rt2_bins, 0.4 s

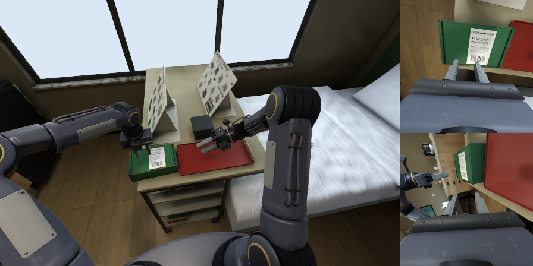R 488 -119 146, 0 91 -42, 0 -42 -91, 40. L 515 132 149, 4 0 -100, 3 -100 0, 38. Base. Head -12 47. Camera 52 -17 727, 67 -14 -73, -21 -98 0

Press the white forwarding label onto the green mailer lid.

0 128 128 128 128 128 128 162 139 184 147 128 128 128 167 128 128 128 128 128
